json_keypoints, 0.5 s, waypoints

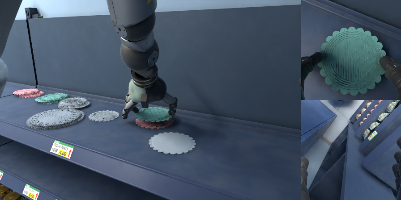R 409 37 1380, 0 0 -100, 0 100 0, 126, tips 0 -75 145, 23 74 147, 0 74 147, -23 74 147. L 402 586 1189, 27 60 -76, 91 -42 0, 85, tips 0 54 145, 23 -78 145, 0 -49 147, -23 -78 145. Camera 239 -9 1406, 24 93 -29, 97 -26 -1
{"right": {"points": [409.5, 37.0, 1500.1, 409.5, -36.1, 1380.1, 409.3, 110.0, 1380.0], "thumb": [0.0, -75.3, 145.1], "index": [23.0, 73.6, 146.7], "middle": [0.0, 73.6, 146.7], "ring": [-23.0, 73.6, 146.7]}, "left": {"points": [369.4, 514.8, 1279.5, 449.9, 564.2, 1188.7, 354.6, 608.5, 1189.2], "thumb": [0.0, 53.7, 145.5], "index": [23.0, -78.2, 145.1], "middle": [0.0, -49.1, 146.8], "ring": [-23.0, -78.2, 145.1]}}

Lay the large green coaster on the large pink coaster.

{"right": {"points": [410.3, 36.9, 1499.7, 410.4, -36.1, 1379.7, 410.2, 110.0, 1379.7]}, "left": {"points": [374.7, 510.5, 1259.5, 448.2, 563.1, 1168.7, 366.7, 601.0, 1169.1], "thumb": [0.0, 29.0, 143.9], "index": [23.0, -78.1, 145.2], "middle": [0.0, -14.3, 141.4], "ring": [-23.0, -78.1, 145.2]}}
